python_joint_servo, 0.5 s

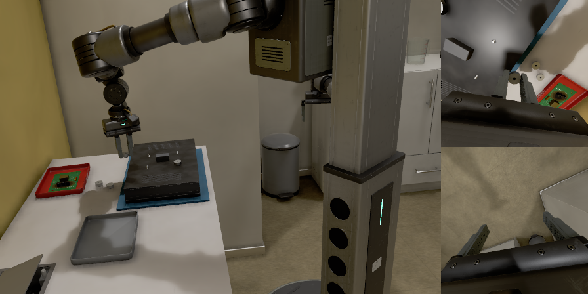R joints 11 10 27 86 20 -101 0, 425 -503 25, 0 0 -100, 74 68 0, 110. L joints 71 43 -92 80 -73 -12 111, 533 367 109, 0 0 -100, 26 97 0, 23. Torso joints 832. Base. Camera -702 972 645, 72 -59 -37, -65 -76 -6
right.servo_j([0.188, 0.170, 0.464, 1.503, 0.352, -1.759, -0.006])
right.gripper.move(0.110)
left.servo_j([1.233, 0.749, -1.602, 1.401, -1.266, -0.202, 1.937])
left.gripper.move(0.023)
torso.move(0.832)
base.move(0.000, 0.000, 0.000)

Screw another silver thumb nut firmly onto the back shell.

right.servo_j([0.187, 0.170, 0.462, 1.508, 0.353, -1.762, -0.005])
left.servo_j([1.252, 0.541, -1.601, 1.313, -1.308, -0.216, 2.619])
left.gripper.move(0.020)
